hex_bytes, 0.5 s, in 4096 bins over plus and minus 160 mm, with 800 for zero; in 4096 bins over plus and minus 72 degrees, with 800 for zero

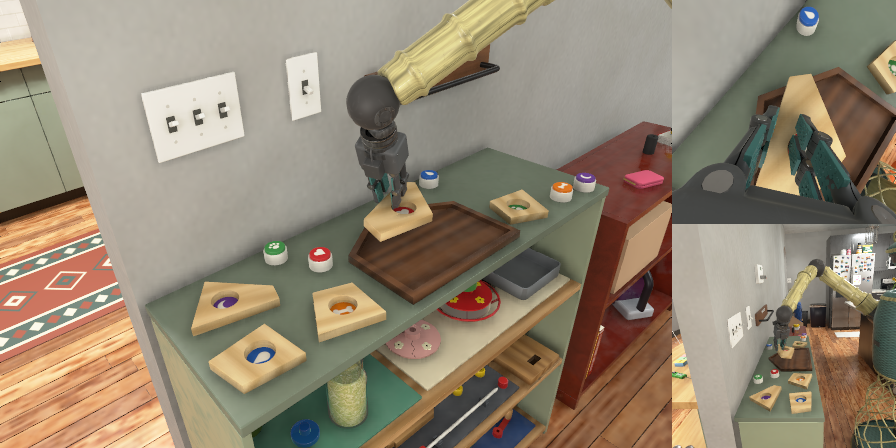R 81 476 898, 15 91 39, 87 6 -49, 25. Base. Camera 582, -3 52 85, 100 5 0

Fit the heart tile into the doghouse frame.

68B72987A8117EE704D97800800800
